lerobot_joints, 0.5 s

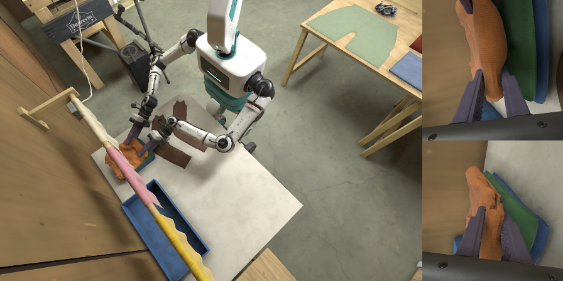R joints 44 38 -57 99 9 -46 -34, 670 -145 62, 88 22 -42, -42 -4 -91, 24. L joints 65 9 -87 84 1 -69 -2, 661 -37 62, 90 -10 -42, -42 -3 -91, 25. Torso joints 282. Base. Camera 640 562 1152, -26 -33 -91, -74 68 -4
{"right_j1.pos": 44.1, "right_j2.pos": 37.9, "right_j3.pos": -57.0, "right_j4.pos": 99.4, "right_j5.pos": 9.2, "right_j6.pos": -45.8, "right_j7.pos": -33.6, "right_grip.pos": 18, "left_j1.pos": 65.2, "left_j2.pos": 9.4, "left_j3.pos": -86.7, "left_j4.pos": 83.7, "left_j5.pos": 1.1, "left_j6.pos": -68.7, "left_j7.pos": -2.0, "left_grip.pos": 19, "t1.pos": 281.9, "forward.pos": 0.0, "left.pos": 0.0, "turn_left.pos": 0.0}

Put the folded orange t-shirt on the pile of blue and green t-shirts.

{"right_j1.pos": 44.9, "right_j2.pos": 37.7, "right_j3.pos": -57.2, "right_j4.pos": 99.1, "right_j5.pos": 10.2, "right_j6.pos": -46.2, "right_j7.pos": -34.1, "right_grip.pos": 22, "left_j1.pos": 65.5, "left_j2.pos": 9.5, "left_j3.pos": -86.5, "left_j4.pos": 83.7, "left_j5.pos": 1.7, "left_j6.pos": -68.4, "left_j7.pos": -2.6, "left_grip.pos": 22, "t1.pos": 281.6, "forward.pos": -0.1, "left.pos": 0.0, "turn_left.pos": 0.0}
